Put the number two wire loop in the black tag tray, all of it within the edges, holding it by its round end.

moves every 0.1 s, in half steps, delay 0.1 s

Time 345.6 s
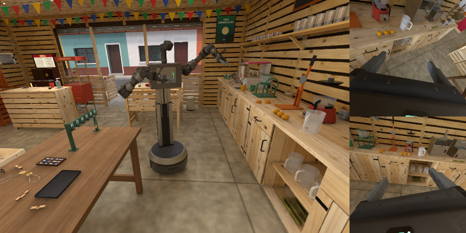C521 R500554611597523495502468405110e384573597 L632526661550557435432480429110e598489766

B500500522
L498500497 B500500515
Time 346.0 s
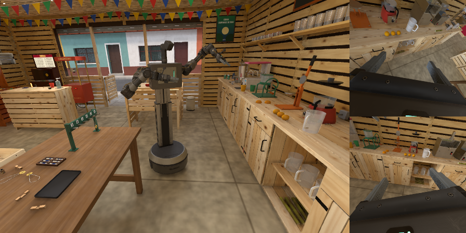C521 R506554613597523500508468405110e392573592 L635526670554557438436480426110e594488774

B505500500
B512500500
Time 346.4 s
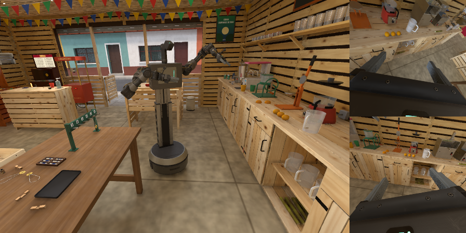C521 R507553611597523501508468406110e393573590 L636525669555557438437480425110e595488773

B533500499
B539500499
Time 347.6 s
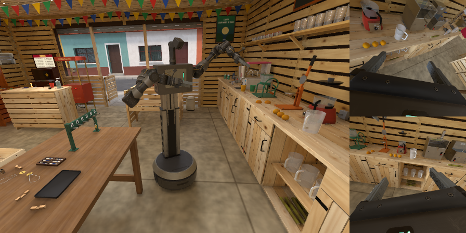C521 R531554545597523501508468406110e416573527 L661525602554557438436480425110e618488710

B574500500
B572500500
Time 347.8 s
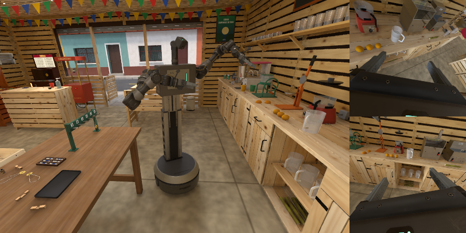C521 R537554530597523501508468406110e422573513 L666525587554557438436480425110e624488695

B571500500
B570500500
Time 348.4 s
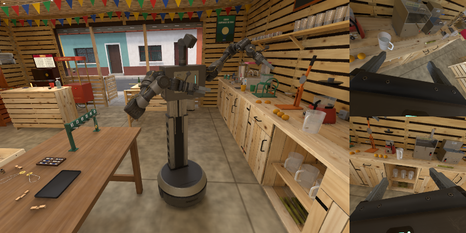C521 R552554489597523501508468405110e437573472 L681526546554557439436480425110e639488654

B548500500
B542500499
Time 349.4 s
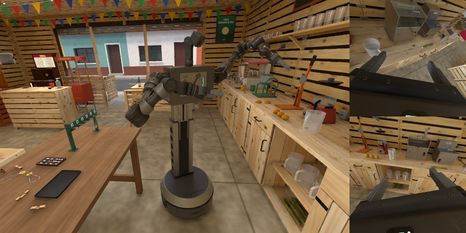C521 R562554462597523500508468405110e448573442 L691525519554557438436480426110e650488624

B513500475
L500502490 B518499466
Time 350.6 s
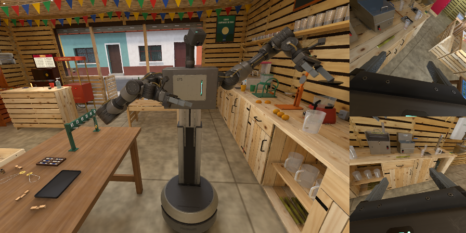C521 R512554419586523455463468413110e404573453 L653526408519557420409480464110e666488526

B546496415
B545496417
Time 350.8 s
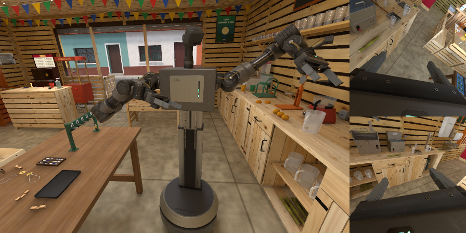C521 R500554414582523447455468417110e393573459 L639526390511557419406480473110e662488499

B543497421
B543497422
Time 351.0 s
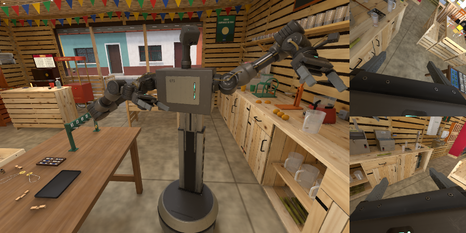C521 R479554407572523435442468425110e383573467 L613526361498557418403480488110e655488472

B542497424
B539497426
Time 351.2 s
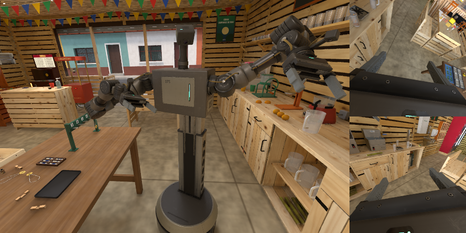C521 R468554405566523429436468430110e375573475 L597526348491557418402480496110e646488449

B535497434
B533497439
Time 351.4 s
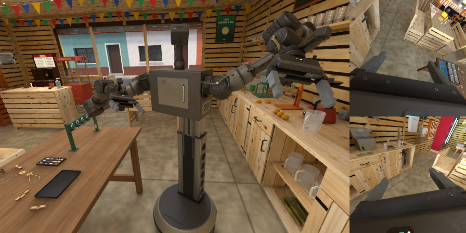C521 R452554404558523422428468438110e368573484 L574526333482557420402480507110e634488427

B530498447
L504498505 B526498455
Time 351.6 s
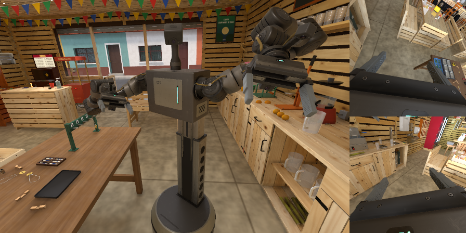C521 R436554404548523415422468447110e363573492 L549526319473557423404480519110e622488410

B522498461
B517499468
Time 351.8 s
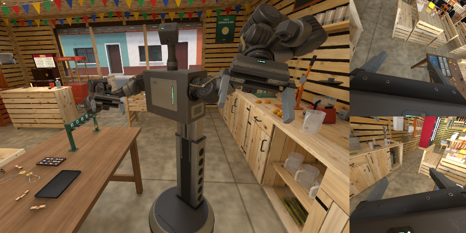C521 R427554406543523412418468452110e360573498 L534526313468557424405480525110e613488398

L505498504 B513499476
R504498502 B509499483
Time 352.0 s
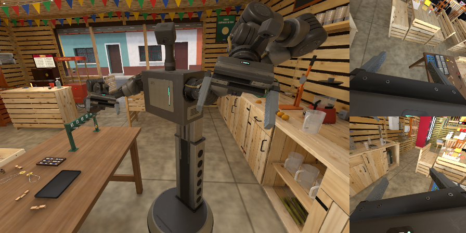C521 R421554406539523411416468455110e358573502 L524526310465557426406480529110e605488390

R506498501 L507498502 B504499490
hold
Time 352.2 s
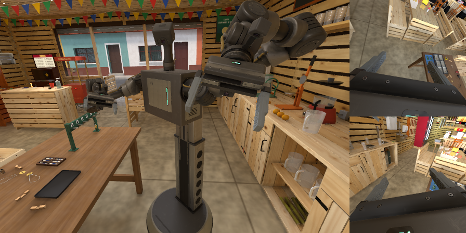C521 R418554407537523410415468457110e357573504 L520525308463557427407480531110e601488386

hold
hold
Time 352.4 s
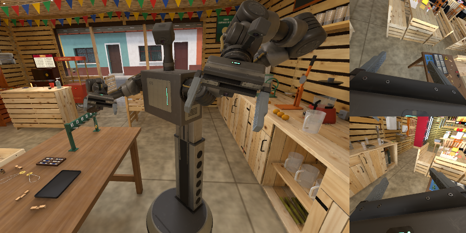C521 R419554407537523410415468457110e357573504 L520525308463557427407480531110e601488385

hold
hold
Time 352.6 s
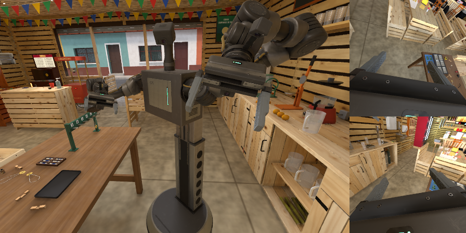C521 R419554407537523410415468457110e357573505 L520525309463557427407480531110e601488385

hold
hold
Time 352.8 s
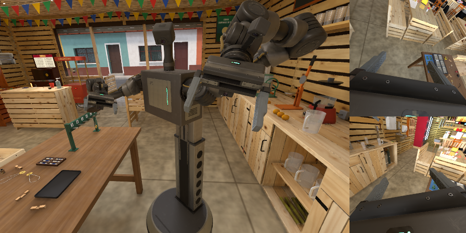C521 R418554407537523410415468457110e357573505 L519525308463557427407480531110e601488385

hold
hold
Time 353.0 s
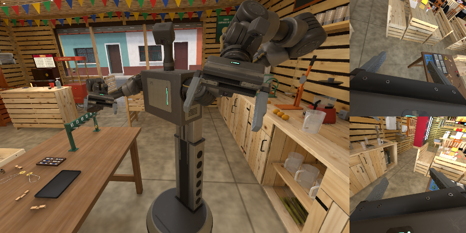C521 R418554407537523410415468457110e357573505 L519525308463557427407480531110e601488385

hold
R470510513506504498500
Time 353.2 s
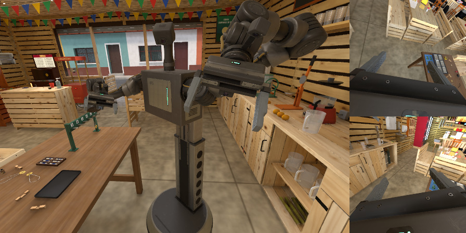C521 R419554407537523410415468457110e357573505 L520525308463557427407480531110e601488385

R439518526514508495497
R415526540518514491500
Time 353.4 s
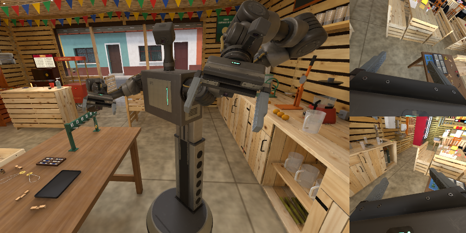C521 R415555409535525410414470458110e356573507 L520526308463557427407480531110e601488385

R402530547520516490494
R399532552520520493500
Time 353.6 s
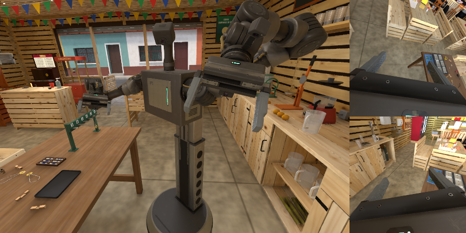C521 R405558413532530410411476461104e355571515 L520525308463557427407480531110e601488385

R398530555520522493497
R401528558520524493500
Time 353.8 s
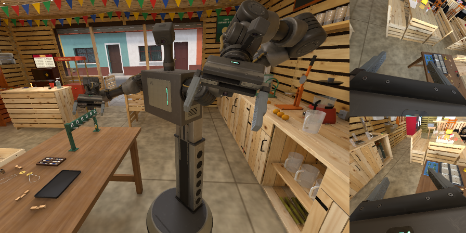C521 R395561419526535410408481466101e354569525 L519525309463557427407480531110e601488385

R402528562518526494497
R405528567516528495500
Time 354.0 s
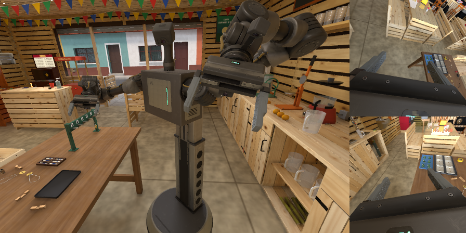C521 R384564425519541411405486473098e354567535 L520525308463557427407480531110e601488385

R408526570516528495497
R410526576514530495500
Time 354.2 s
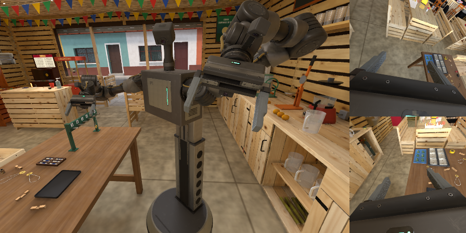C521 R374567432511546412402489482095e356564544 L520525308463557427407480531110e601488385

R412526580512532496497
R416526584513534497500
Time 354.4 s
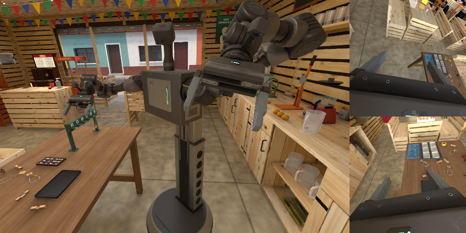C521 R367569437505549413401491489095e358561553 L519525308463557427407480531110e601488385

R421524588512536499497
R426524591509536498500
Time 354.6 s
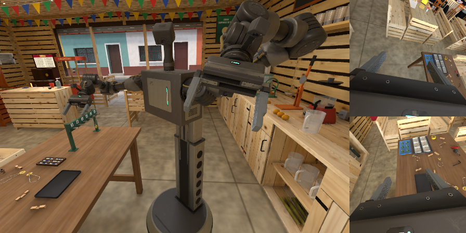C521 R356572448492554416400492504089e361558562 L519525308463557427407480531110e601488385

R432526595509536498497
R434524601507538500500
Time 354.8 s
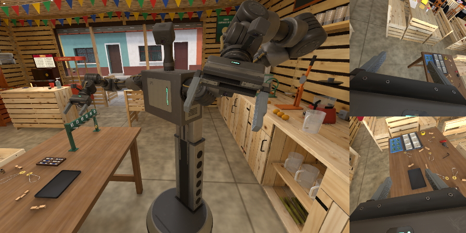C521 R349575458482556419402493517086e365554571 L519525308463557427407480531110e601488385

R442524602506538501497
R447526606506538501500
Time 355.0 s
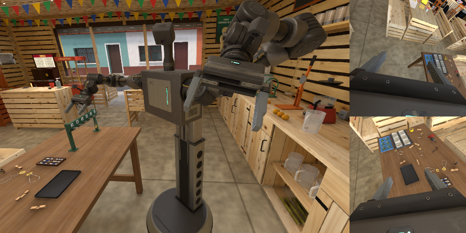C521 R342577469471558424405492530083e371546580 L519525308463557427407480531110e601488385

R451526608504538502497e564400554
R457526608502538503500e562410541
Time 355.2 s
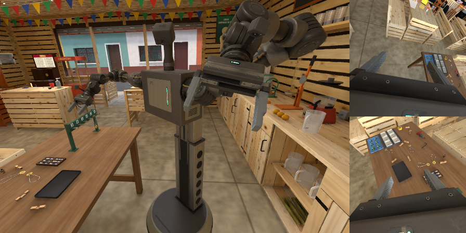C521 R336580480461560430410492542080e377536587 L519525309463557427407480531110e601488385

R461528610501540502497
R468532613501540502500
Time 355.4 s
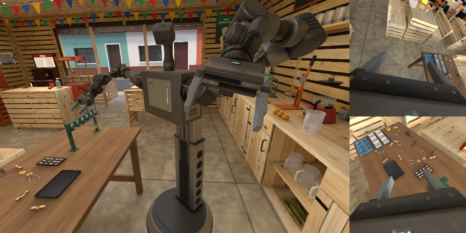C521 R332583491451560436417490554077e384526592 L520525308463557427407480531110e601488385

R473532613500540503491
R480534613498538504500
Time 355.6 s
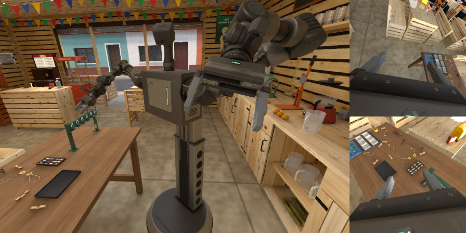C521 R329586503442560444425490566070e389519595 L520525308463557427407480531110e601488385

R483536613496538505500
R489538611496538505500
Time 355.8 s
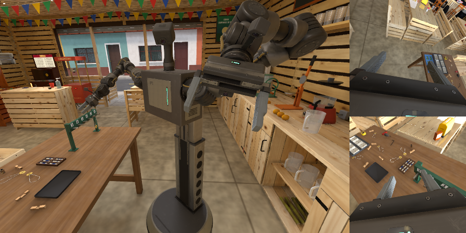C521 R327589512436559450433490573068e394515597 L520525308463557427407480531110e601488385

R495538612496540505500
R501540610494538505500
